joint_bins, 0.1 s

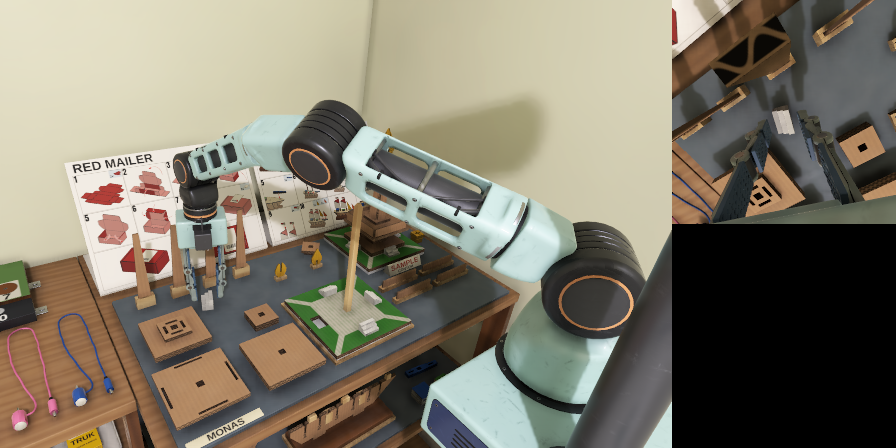R joints -33 70 -28 53 30 62 27, 648 240 55, 0 -1 -100, -32 -95 1, 40. Torso joints 425. Base. Camera -141 525 674, 69 -55 -48, -59 -81 8

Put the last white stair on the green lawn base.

128 129 128 128 128 127 128 74 128 128 128 128
